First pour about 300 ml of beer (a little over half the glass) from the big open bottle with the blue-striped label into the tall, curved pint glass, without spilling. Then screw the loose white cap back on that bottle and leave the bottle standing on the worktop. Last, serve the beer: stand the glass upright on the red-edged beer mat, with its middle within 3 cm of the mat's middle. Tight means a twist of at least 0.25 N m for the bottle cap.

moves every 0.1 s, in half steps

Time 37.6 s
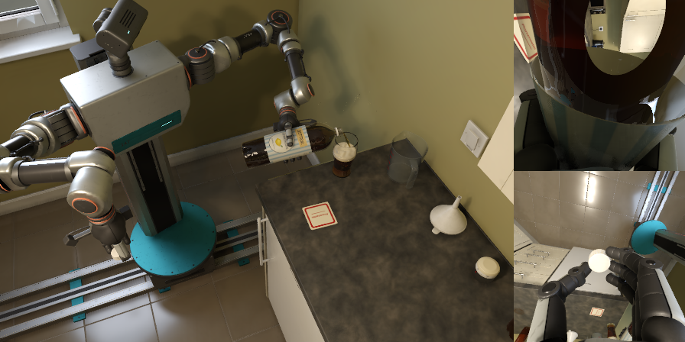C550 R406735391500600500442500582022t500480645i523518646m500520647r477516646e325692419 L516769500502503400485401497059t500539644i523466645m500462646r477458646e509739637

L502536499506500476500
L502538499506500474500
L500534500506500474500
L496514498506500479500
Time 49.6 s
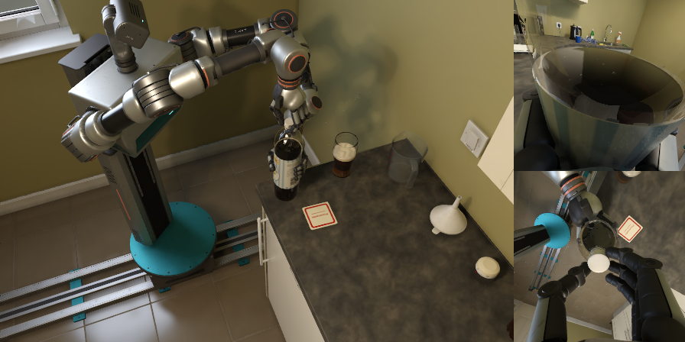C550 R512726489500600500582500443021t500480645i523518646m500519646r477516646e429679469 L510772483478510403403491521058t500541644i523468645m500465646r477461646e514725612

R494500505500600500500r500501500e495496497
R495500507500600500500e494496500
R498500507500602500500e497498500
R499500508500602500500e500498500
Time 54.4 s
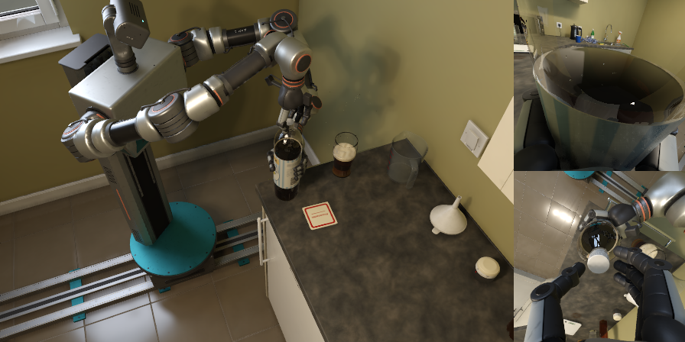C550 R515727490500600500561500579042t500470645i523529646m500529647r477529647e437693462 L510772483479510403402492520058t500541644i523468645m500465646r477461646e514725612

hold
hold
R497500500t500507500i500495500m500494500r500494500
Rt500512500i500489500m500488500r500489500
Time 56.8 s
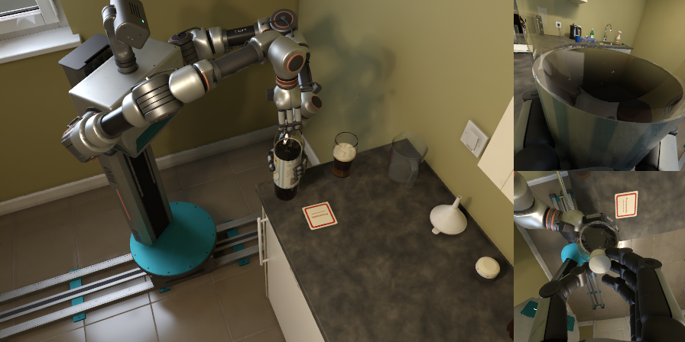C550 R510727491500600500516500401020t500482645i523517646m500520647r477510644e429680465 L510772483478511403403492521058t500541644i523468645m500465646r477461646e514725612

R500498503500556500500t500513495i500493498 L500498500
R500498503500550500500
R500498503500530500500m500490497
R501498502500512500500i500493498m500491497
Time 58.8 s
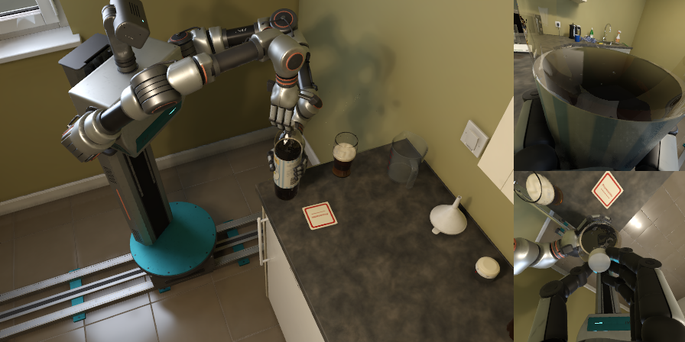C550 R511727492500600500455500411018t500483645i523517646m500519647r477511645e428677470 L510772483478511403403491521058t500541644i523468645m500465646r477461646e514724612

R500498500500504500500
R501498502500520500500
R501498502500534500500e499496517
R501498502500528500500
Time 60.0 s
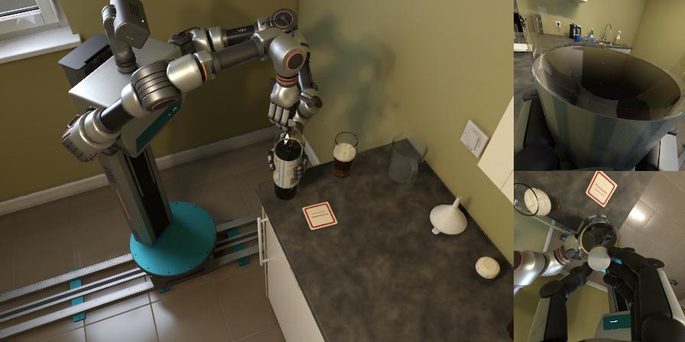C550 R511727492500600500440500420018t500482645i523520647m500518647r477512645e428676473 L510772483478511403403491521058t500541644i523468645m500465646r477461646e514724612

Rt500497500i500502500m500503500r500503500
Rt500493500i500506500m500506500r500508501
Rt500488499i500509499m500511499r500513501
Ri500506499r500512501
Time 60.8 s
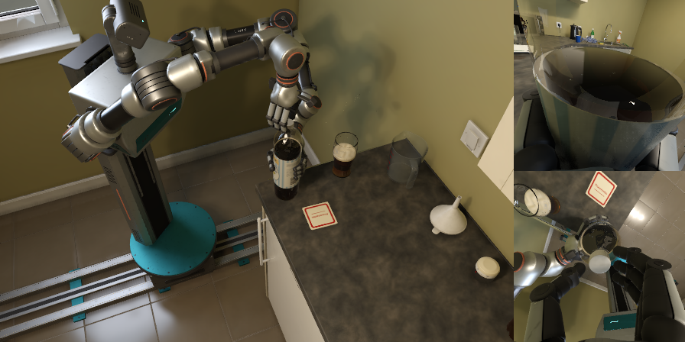C550 R511727492500600500440500420041t500470645i523528646m500529647r477527647e428676473 L510772483479511403402492521058t500541644i523468645m500465646r477461646e514725612

R499500498500478500500
R499502496500454500500r500501500
R499502493500426500500e503510479
R501500492502406499500
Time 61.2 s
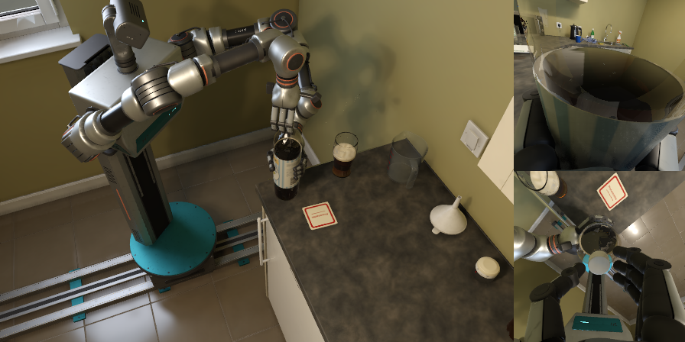C550 R511727491500600500470500405041t500470645i523528646m500528647r477528647e428678470 L510772484479511403402492521058t500541644i523468645m500465646r477461646e514725612

R500500494502396499500
R499502493500402500500e509516477
R500500494500440500500
R502500499500478500500
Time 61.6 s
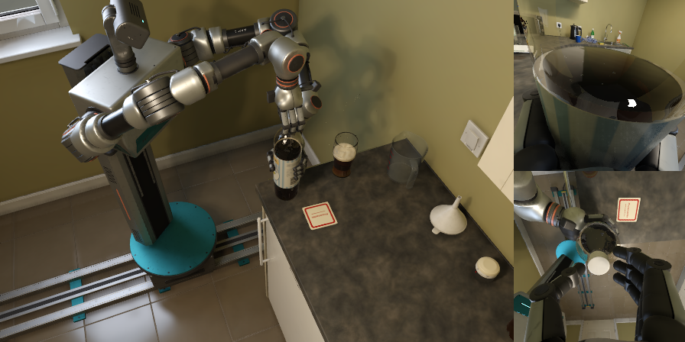C550 R511727490500600500533500406041t500470645i523528646m500528647r477528647e430681465 L510772483479511403402492521058t500541644i523468645m500465646r477461646e514725612

hold
hold
hold
hold
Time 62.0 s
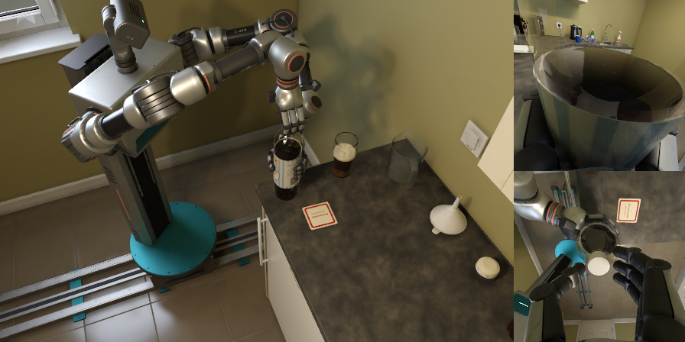C550 R511727490500600500535500406041t500470645i523528646m500528647r477528647e430681465 L510772483479510403402492521058t500541644i523468645m500465646r477461646e514725612

R497498500
hold
hold
hold
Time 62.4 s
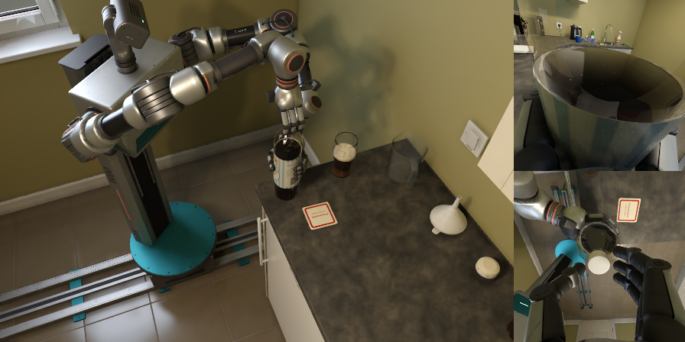C550 R511727490500600500535500406041t500470645i523528646m500528647r477528647e430681464 L510772483479510403402492521058t500541644i523468645m500465646r477461646e514725612

Rt500504500i500495500m500495500r500495500
hold
Rt500504500i500495500m500495500r500495500
Rt500504500i500495500m500495500r500495500
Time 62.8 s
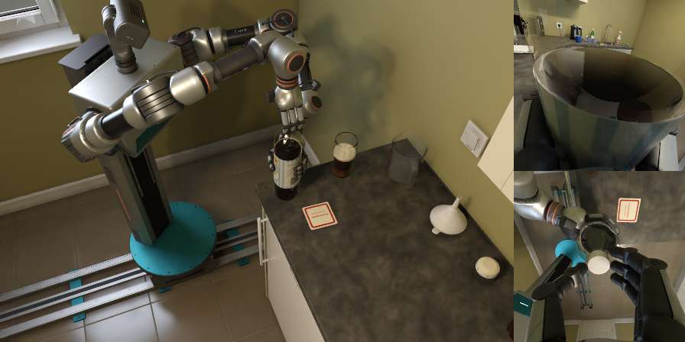C550 R511727490500600500535500406032t500474645i523523646m500523646r477523646e430681464 L510772483479510403402492521058t500541644i523468645m500465646r477461646e514725612

Rt500504500i500495500m500495500r500495500
Rt500504500i500495500m500495500r500495500
Rt500504500i500495500m500495500r500495500
Rt500504500i500495500m500501500r500495500
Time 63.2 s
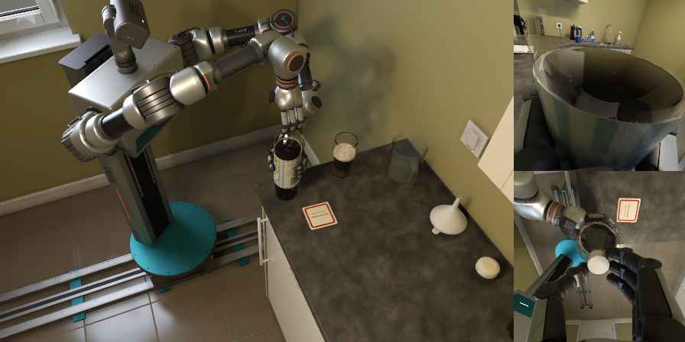C550 R511727490500600500535500406025t500477645i523518647m500520647r477518647e430681464 L510772483479510403402492521058t500541644i523468645m500465646r477461646e514725612

Rt500499500i500495500m500501500r500495500
Ri500495500r500495500
Ri500500499r500495500
Rt500509498i500497499m500495499r500497499
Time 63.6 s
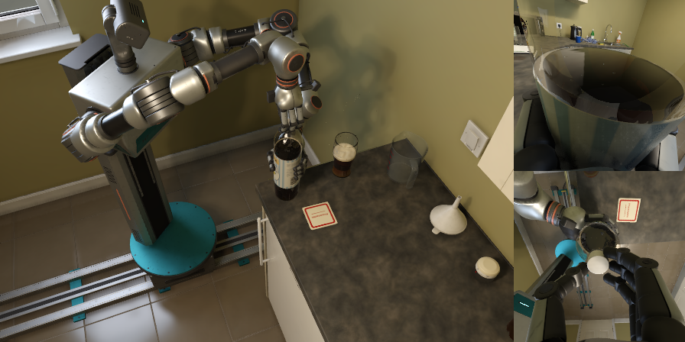C550 R511727490500600500535500406027t500476645i523515647m500521647r477512647e430681464 L510772483479510403402492521058t500541644i523468645m500465646r477461646e514725612

Rt500515495i500494497m500492497r500496497
Rt500512496i500494498m500494498r500498498
Rt500511496i500492497m500493498r500498499
Rt500513495i500491497m500491497r500498499
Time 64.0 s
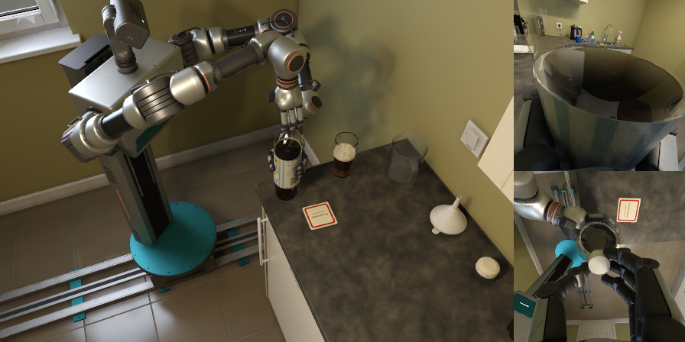C550 R511727490500600500535500406023t500480644i523515646m500520647r477508644e430681464 L510772483479510403402492521058t500541644i523468645m500465646r477461646e514725612

R499500498500508500500t500515494i500490496m500490497r500497499
R498500501500520500500t500517493i500489496m500488496r500497499
R498498501500530500500t500518493i500488496r500497499
R498498501500534500500t500519493m500486496r500497499
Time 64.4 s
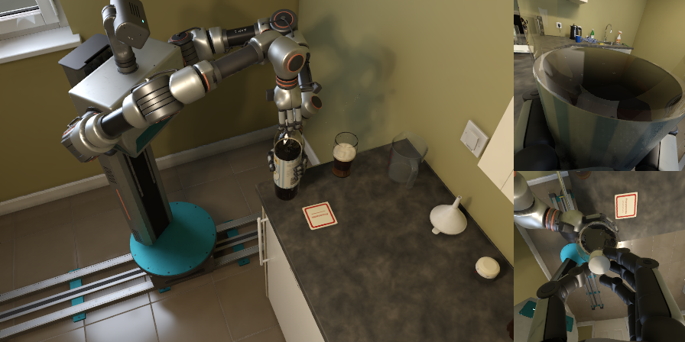C550 R511727490500600500519500402021t500481644i523514646m500520647r477505643e429680465 L510772483478510403403492521058t500541644i523468645m500465646r477461646e514725612

R498500501500528500500t500520492i500487495m500486495r500497499
Rt500519492m500485495
hold
R500500500501502502500
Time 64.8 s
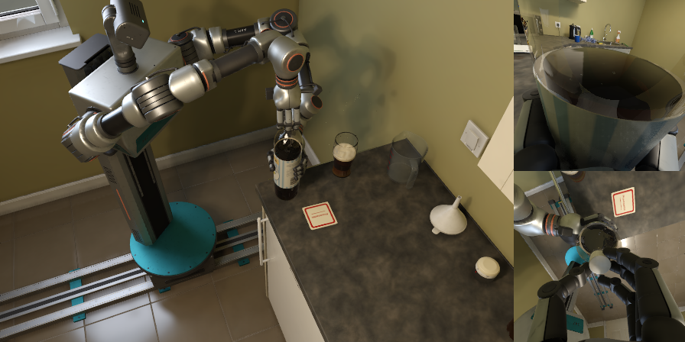C550 R511727491500600500511500401021t500482644i523514646m500520647r477503643e429680465 L510772483478511403403492522058t500541644i523468645m500465646r477461646e514724612

hold
hold
R498500501500524500500e495490510
R498500501500544500500
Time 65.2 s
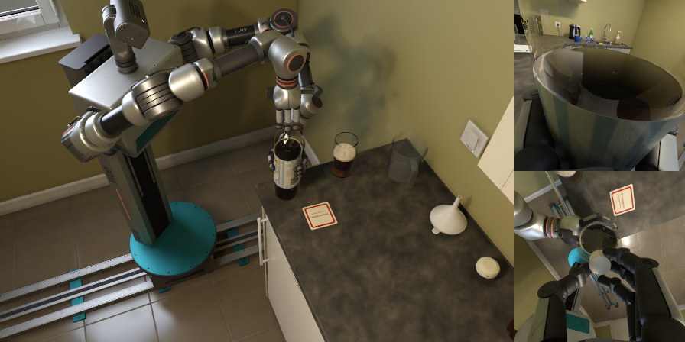C550 R511727491500600500500500400021t500482644i523514646m500520647r477503643e429679466 L510772483477511403403492522058t500541644i523468645m500465646r477461646e514724612

R498498501500534500500
hold
hold
hold
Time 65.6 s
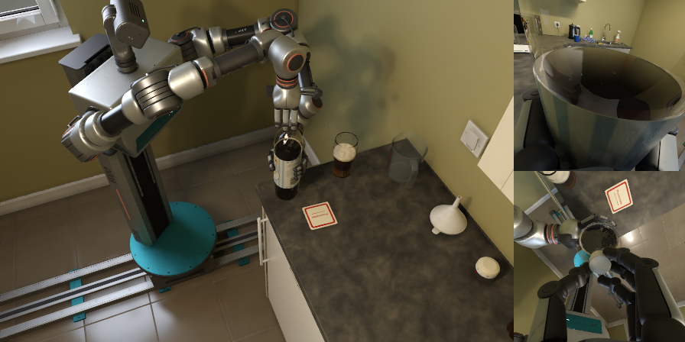C550 R511727491500600500491500400021t500482644i523514646m500520647r477503643e429678467 L510772483477511403403492522058t500541644i523468645m500465646r477462646e514724612

Rt500514495i500491497m500488497 L500504500497498497500t500481498i500508499m500510499r500511499
Rt500505498i500497499m500496499 Lt500494500i500503500m500503500r500504500
Rt500499500i500501500m500501500r500501500 L500504500499496498500t500501500i500499500m500499500r500499500
R500500497t500499500r500502500 Li500499500m500499500r500499500
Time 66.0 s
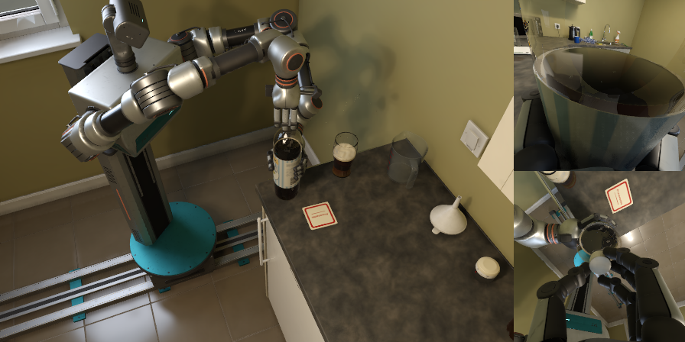C550 R510727491500600500491500400025t500479644i523514646m500522647r477503642e429678467 L510772484478510403403493522064t500545644i523466646m500463646r477460646e514725612

Rt500499500i500502500m500501500r500503500 Lt500499500i500499500m500499500r500498500
Rt500499500i500503500m500502500r500503501 Lt500499500i500499500m500498500r500498500
Rt500495500i500509500m500505500r500509502 Lt500502500i500494500m500494500r500495500
Rt500487500i500517500m500511499r500521503 Lt500508501i500483500m500486500r500489500
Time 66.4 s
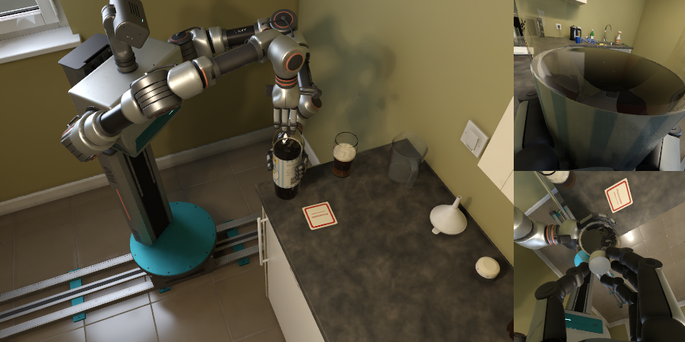C550 R510727491500600500490500401029t500477645i523518646m500524647r477507643e429678467 L510772484478510403402494521070t500548644i523463646m500460646r477457646e514725612

Rt500483500i500517500m500511499r500522503 Lt500517501i500479500m500479500r500483500
Rt500489500i500510500m500506500r500519502 Lt500519500i500473499m500476499r500478499
Rt500496500 Lt500525498i500470497m500473497
Lt500516498i500486499m500488499r500488500
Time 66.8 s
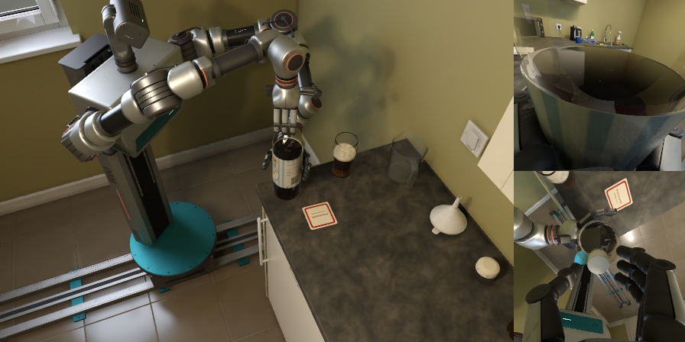C550 R510727491500600500490500401052t500464645i523533647m500534647r477531646e429678467 L510772484479510403402494521126t500572644i523427645m500428645r477433646e514726613

Rt500501500r500503500 Lt500508500i500493500m500498501r500495501
Lt500503500i500500501
Lt500500501i500501501m500504502
Lt500497501i500503501r500502501
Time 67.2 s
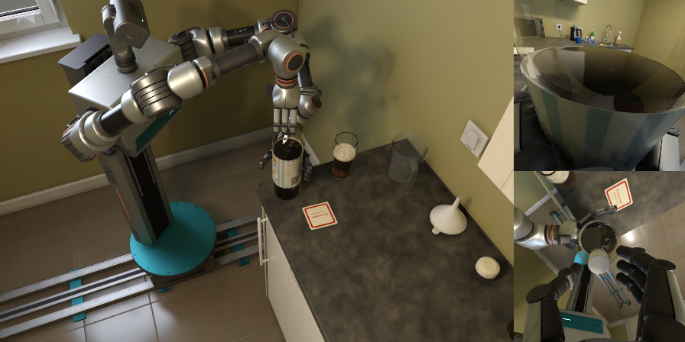C550 R510727491500600500490500401051t500465645i523533647m500534647r477533646e429678467 L510772484479510403402494521126t500578643i523425645m500429646r477428646e514726613

Lt500494503
Lt500490504i500504502m500503501r500504501
Lt500490503i500505502m500504501r500505501
Lr500505502
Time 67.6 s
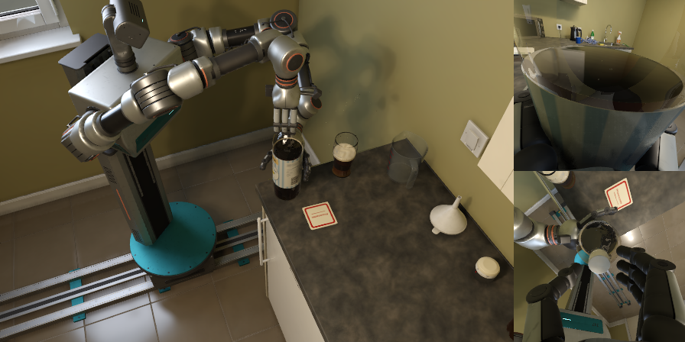C550 R510727491500600500490500401051t500465645i523533647m500534647r477533646e429678467 L510772484479510403402494521124t500572645i523428646m500431647r477431647e514726613

Lm500504501
hold
Lt500498501
R502494499 L503502503r500501500
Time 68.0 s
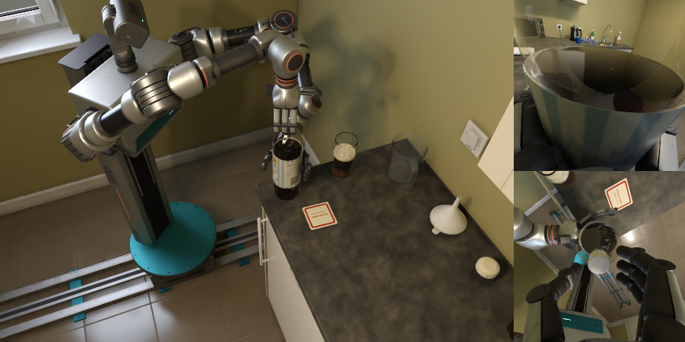C550 R510727491500600500490500401051t500465645i523533647m500534647r477533646e429678467 L510772484479510403402494521117t500569646i523430647m500434647r477432648e514726613

R502480499 L505500515t500499501
R498462501 L509498535t500500501m500500501
R495442510 L512496558t500498500m500500499
R485436529 L516492578t500502498i500500499m500497499r500498499
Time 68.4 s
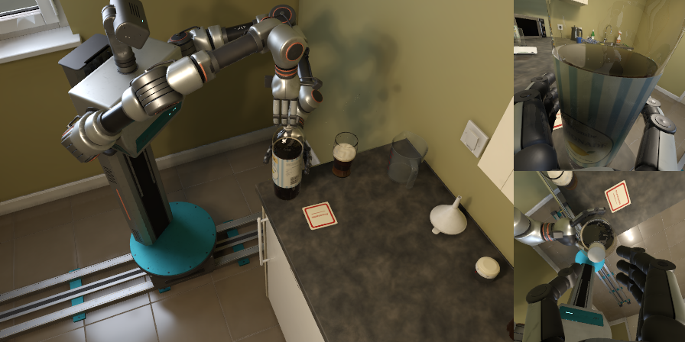C550 R510719491500600500490500401051t500465645i523533647m500534647r477533646e429677470 L512772491479510403402494520116t500568647i523431647m500434648r477433648e513724619

R470440554e483474538 L520490591
R462450566e476468536 L528492594500496500500t500503499
R461462565e478472529 L538494588497488500500
R469474553e483480523 L553498578496480498500
